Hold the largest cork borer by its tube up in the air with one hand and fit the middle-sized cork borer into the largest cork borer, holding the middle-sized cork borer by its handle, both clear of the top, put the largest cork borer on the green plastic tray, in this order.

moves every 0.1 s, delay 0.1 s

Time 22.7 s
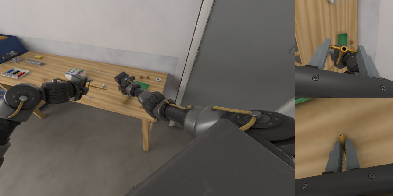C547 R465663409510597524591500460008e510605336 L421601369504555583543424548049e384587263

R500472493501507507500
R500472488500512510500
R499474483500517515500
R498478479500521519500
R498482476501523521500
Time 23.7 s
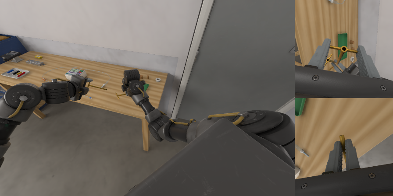C547 R464641390470589533533542416008e518628315 L421601369504555583543424548049e384587263

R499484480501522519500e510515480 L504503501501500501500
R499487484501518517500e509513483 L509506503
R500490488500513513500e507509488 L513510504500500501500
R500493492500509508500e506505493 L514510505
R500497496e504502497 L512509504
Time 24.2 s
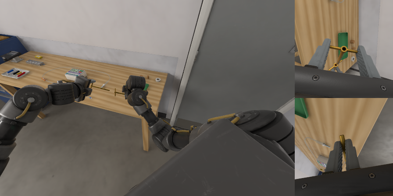C547 R464635383459580544496547412008e522634308 L425605371503555584544424548049e386589264

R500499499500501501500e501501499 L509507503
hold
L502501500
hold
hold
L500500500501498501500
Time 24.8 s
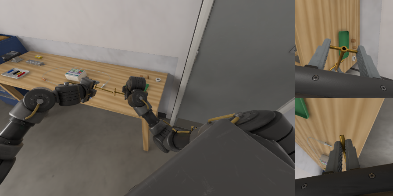C547 R464634383459580545494547412008e522634308 L428606371503555584544424548049e388590265

L500500500502496503500
L500499501503494504500
L500498501504493504500
L500499501504493504500
L500500500504494504500
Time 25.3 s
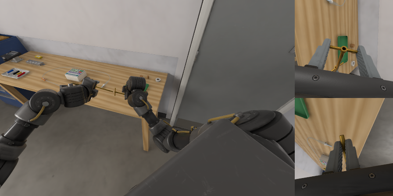C547 R464634383459580545495547412008e522634308 L428606372493551586544424548049e389592265

hold
hold
L499499500
hold
hold
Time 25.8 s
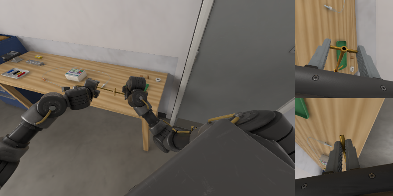C547 R464634383459580545495547412008e522634308 L428606372489548587544424548049e389592265

L501500500
L502502500
L503503501
L504504501
L504503501
L504503501
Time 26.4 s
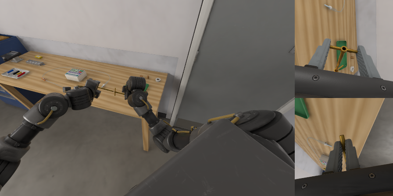C547 R464634383459580545495547412008e522634308 L429607372489548587544424548049e390592266

L504502501
L504503501
L504503501
L504503501
L504502501
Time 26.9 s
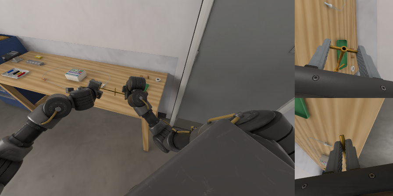C547 R464634383459580545495547412008e522634308 L431609373489548587544424548049e391592266

hold
hold
hold
L502502501
L506504502
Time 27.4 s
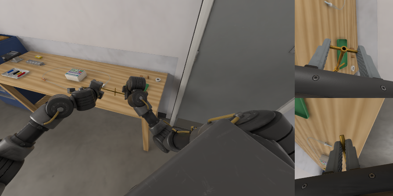C547 R464634383459580545495547412008e522634308 L432609373489548587544424548049e391592267

L511508504
L515511505
L518514506
L520515506
L521516506
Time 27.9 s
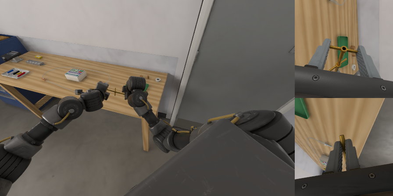C547 R464635383459580545494547412008e522634308 L439615376488548587544424548049e396593270

L521515506
L518514506
L515511505
L512509503
L508506502
